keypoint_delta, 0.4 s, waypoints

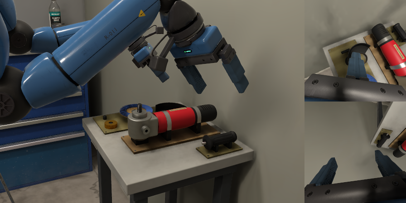R 140 202 617, 55 82 17, -65 28 71, 94. L 45 317 1041, 64 76 -10, -15 -1 -99, 0. Base. Camera 449, 1 36 93, 100 -2 0

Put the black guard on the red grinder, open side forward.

R500500500 L522554504505499499499499547 B500500500
